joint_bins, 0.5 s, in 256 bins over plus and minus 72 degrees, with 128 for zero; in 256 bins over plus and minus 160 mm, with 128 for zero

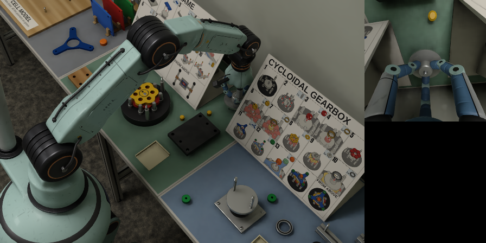R joints 4 44 73 1 56 -58, 595 -38 48, -1 0 -100, 59 81 0, 24, tips 0 -19 147, 17 10 146, -17 11 147. Torso joints 270. Base. Camera -164 -708 1265, 37 46 -81, 78 -62 0

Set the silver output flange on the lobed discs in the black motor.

128 122 126 128 137 128 15 128 127 128 128 128 128 127 127 128 128 128 128 128
